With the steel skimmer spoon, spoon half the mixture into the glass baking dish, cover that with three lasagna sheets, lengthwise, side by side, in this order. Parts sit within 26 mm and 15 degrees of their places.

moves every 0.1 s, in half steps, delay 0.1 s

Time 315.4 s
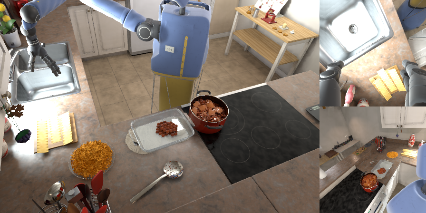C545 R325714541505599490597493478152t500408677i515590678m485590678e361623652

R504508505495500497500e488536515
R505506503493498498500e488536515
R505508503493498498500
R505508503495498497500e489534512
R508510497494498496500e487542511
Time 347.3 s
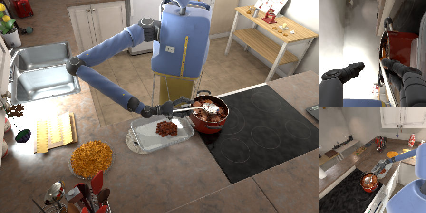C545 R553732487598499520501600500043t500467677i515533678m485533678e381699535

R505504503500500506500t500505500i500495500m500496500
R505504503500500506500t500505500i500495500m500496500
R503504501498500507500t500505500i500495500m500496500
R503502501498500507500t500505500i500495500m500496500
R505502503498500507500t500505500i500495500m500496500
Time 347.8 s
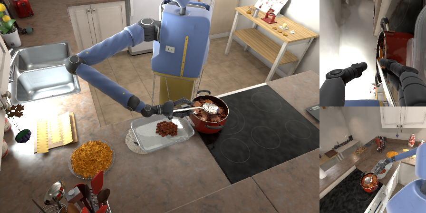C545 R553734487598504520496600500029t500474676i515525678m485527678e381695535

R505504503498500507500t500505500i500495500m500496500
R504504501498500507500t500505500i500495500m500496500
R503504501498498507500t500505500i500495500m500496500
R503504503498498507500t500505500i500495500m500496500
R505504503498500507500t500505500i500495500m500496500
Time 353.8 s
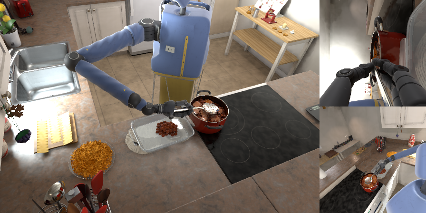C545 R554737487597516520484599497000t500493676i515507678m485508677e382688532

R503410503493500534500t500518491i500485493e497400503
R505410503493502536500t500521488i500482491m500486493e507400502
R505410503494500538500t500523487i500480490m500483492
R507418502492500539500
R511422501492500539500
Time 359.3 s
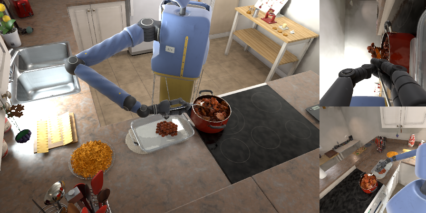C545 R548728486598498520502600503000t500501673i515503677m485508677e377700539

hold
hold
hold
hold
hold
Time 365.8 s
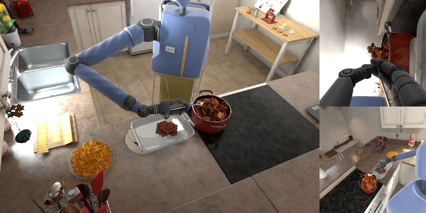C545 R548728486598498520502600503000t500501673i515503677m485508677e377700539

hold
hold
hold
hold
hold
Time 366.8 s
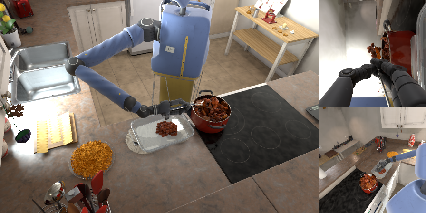C545 R548728485598495520502599513000t500501673i515503677m485508677e377702540

R502492499525500498500
R499492498525500498500
R484492495523502499500
R460496488518504498500e479512532
R432498481509508497500e464502550
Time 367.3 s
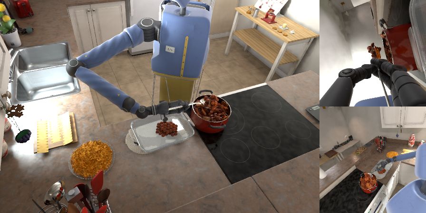C545 R543726483598490517503593536000t500501673i515503676m485508677e375707545

R411500475503510497500e456498563
R402502474501512497500e455496568
R402502474500512500500
R405502475500510500500
R403502476501510502500
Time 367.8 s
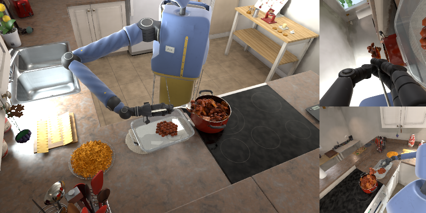C545 R520727477599490508506593536000t500501673i515503676m485508677e366705558

R402504478499510504500
R401504483499508504500
R404508484499508504500
R403508482499508504500e478482548
R403506482500508506500
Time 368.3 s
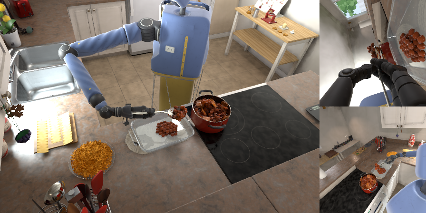C545 R493730471600495499505593536000t500501673i515503676m485508677e357700574

R402506480500508506500
R405508482500508506500
R406508483500508506500
R406508483500508506500
R406506483500508506500
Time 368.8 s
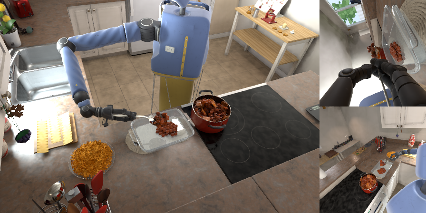C545 R466733466600502491502593536000t500501673i515503676m485508677e353695585

R409502482501508508500
R418498481500506513500
R447490486501504521500
R478480493503502527500
R503472495505502532500
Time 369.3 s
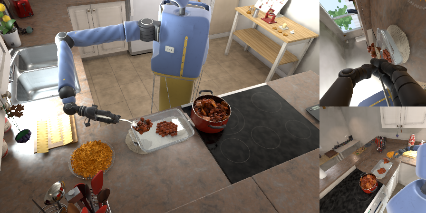C545 R445733461598515486491593537000t500501673i515502676m485508677e351688591

R516472497503500535500
R527470499504498537500
R531470498504500537500
R535468499505500539500
R540466499505498539500
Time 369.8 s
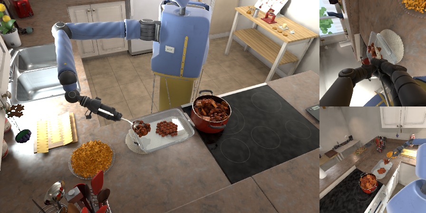C545 R450728460588545486464584540000t500501673i515502676m485508677e352670587

R546458497505498539500
R547456497505500539500
R551454495505500539500e540412444
R553456495504498537500e548410437
R558460495506498536500e555412433
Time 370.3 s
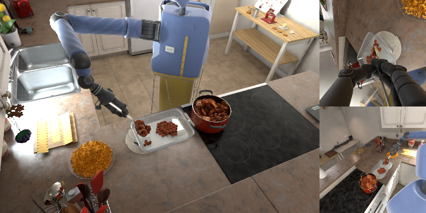C545 R461719459567573488437565543000t500501673i515502676m485508677e359649575

R559466495507500538500e563414430
R561470494505500539500e573414429
R564474495505500539500e582414426
R566480495504500537500e593416424
R566486495504500537500
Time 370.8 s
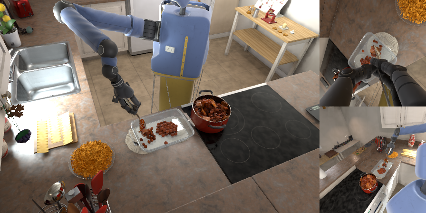C545 R477712457536593492418535546000t500501673i515502676m485508677e383621553

R560490497505498534500
R547492497503498528500
R531496498502500518500
R513496502
hold
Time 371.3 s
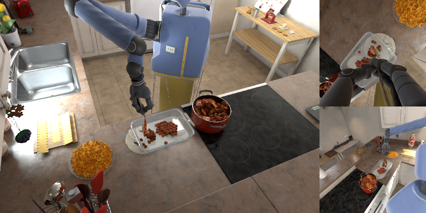C545 R486711456516599495413516546000t500500673i515502676m485508677e401609542

hold
hold
hold
hold
R507496502
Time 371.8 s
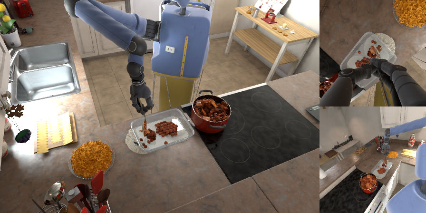C545 R487711456516599495413516546000t500500673i515502676m485508677e401609541

hold
hold
hold
hold
hold
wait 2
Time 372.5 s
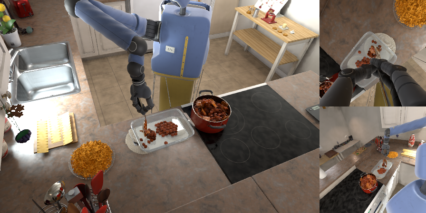C545 R487711456516599495413516546000t500500673i515502676m485508677e401609541

hold
R506468504500498500500
R511440507501496496500
R521432512498492488500
R527444516498488482500e472506524
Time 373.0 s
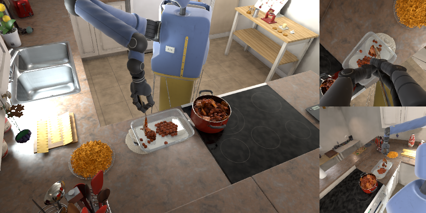C545 R488705456517598495412518545000t500500673i515502676m485508677e401607543

R526456514500488481500e473510520
R522468509499490485500e479512511
R515482506499494492500e485512507
R510492503501498496500e492508503
hold
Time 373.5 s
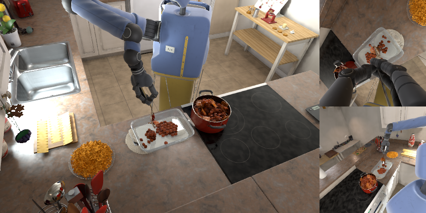C545 R493695459530595496412530537000t500500673i515502676m485508677e396608547

hold
hold
hold
R501498504
R499498504
hold
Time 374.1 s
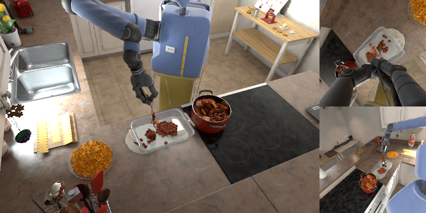C545 R493695459531595497412530537000t500500673i515502676m485508677e396608548

hold
hold
R522468507
R542444517499498498500
R556450528499496492500
R562476534501494485500
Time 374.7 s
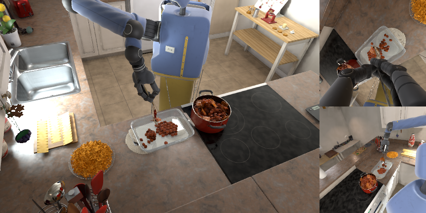C545 R497689461532595497412531536000t500500673i515502677m485508677e397605548

R560498533503492478500
R560510533502492474500
R560516533502492474500e460562495
R564518533502490474500e466560493
R571518535501490477500
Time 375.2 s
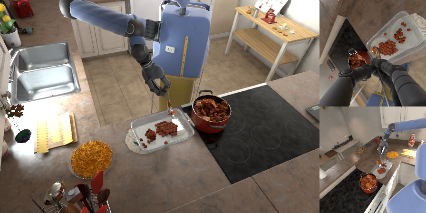C545 R513689469548588500417546531000t500501673i515502677m485508677e391615547

R577516535502490480500
R590508535499490492500
R601496536497492505500
R610488539497492516500e586444450
R610484539495492523500
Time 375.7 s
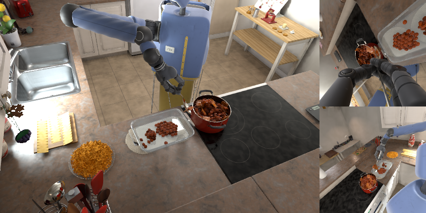C545 R534692478556583505419553524000t500501673i515502677m485508677e395620538

R608488537494492527500
R603498535494494527500
R589520531496494525500
R570544525496496520500e602468465
R541562514498498511500
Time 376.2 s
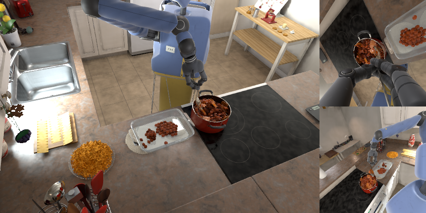C545 R563693488533594504407532516000t500501673i515502677m485508677e434600524

R517566507497500505500
R515560508499500503500
R529548511
R546530512500500500500t500517490
R558518514499500498500
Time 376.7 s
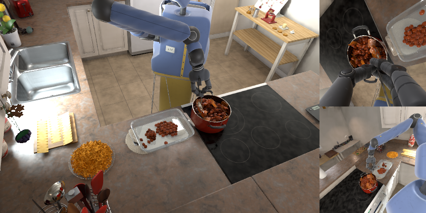C545 R568708490529596503405528515000t500500673i515501676m485507677e440604518

R562510515e542506480
R560508514501500496500i500485492e536510481
R546510512502500489500
R526516508503500478500
R496526501506500468500t500500499i500496498m500492497
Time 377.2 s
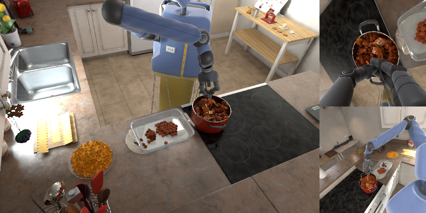C545 R581711492530595504405529515000t500503672i515502676m485509677e451605513

R476536498509500459500i500495498
R466542494512500454500t500503498i500494497m500490496
R466544494512500454500t500510495i500488494m500485494
R472546497512500456500t500511494m500485493
R478550499511500456500t500508496i500489495m500487495
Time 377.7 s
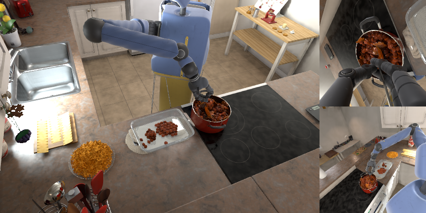C545 R575719491555583508417553517000t500502672i515503677m485508677e423630511

R485548499511500456500t500502499i500495497m500492497e395648525
R485544501513498458500t500498500i500498498m500495498
R487528500511498458500t500494501i500501500m500498499
R487512498512500460500t500492502i500504501m500500501
R480504498511500458500t500493503
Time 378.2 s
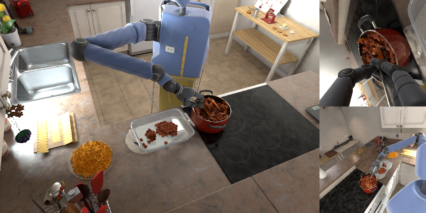C545 R568728489579560514438576522000t500501672i515503677m485509677e400660517

R474502498511498456500t500493503i500503501m500499500
R470502498512498454500m500496498
R472502497512498454500t500500499i500495499m500492497
R472502497512498454500t500511494i500486494m500483493e459614552
R471498495512500454500t500520489i500478490m500476490
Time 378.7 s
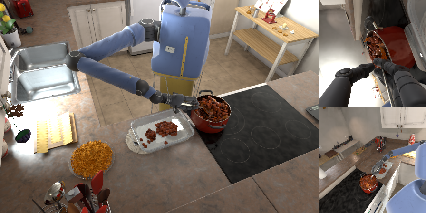C545 R560728488594528518468590528000t500495673i515511679m485515679e383691531

R470496493512500456500t500519490i500478490m500477490
R471494495511500458500t500511495i500484493m500483493
R475492494509500463500t500505498i500490496m500489496
R482492498505500471500t500499501i500495498m500494498
R491494499504500482500t500494503i500499500m500498500
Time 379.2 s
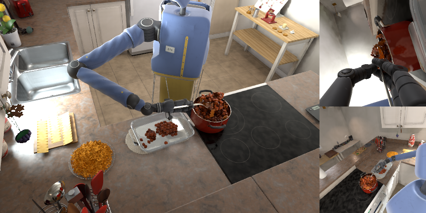C545 R553727486598497519496593535000t500501671i515506678m485509678e379709540

Rt500493502i500501500m500499499
Rt500494502m500498499
hold
Rt500502499i500495498m500493497
Rt500512494i500487494m500485494
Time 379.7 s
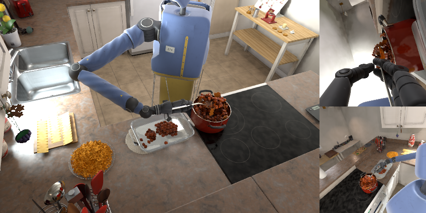C545 R551726486598490519502593537000t500494674i515509679m485512679e379714542

Rt500521488i500480490m500479490
Rm500480491
Rt500511494i500487494m500486494
Rt500505498i500492497m500491497
Rt500499501i500497499m500495499
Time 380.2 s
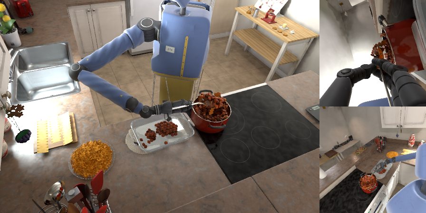C545 R551726486598490519502593537000t500499672i515506677m485508677e379714542

Rt500494502i500501500m500499500
Ri500501500
hold
Rt500499500i500498499m500495498
Rt500510496i500490496m500487495
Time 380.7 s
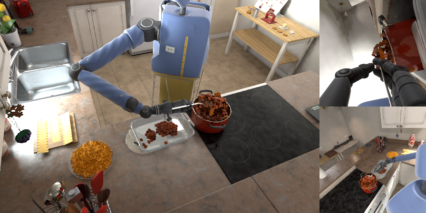C545 R551726486598490519502593537000t500494674i515509678m485512679e379714542

Rt500519490i500482492m500480491
Rt500520489i500481491m500480490
Rt500512494i500487494m500486494
Rt500506497i500492496m500491496
R493496498499502498500t500499500i500497499m500496499
R475496494501504497500t500495502i500501501m500499500
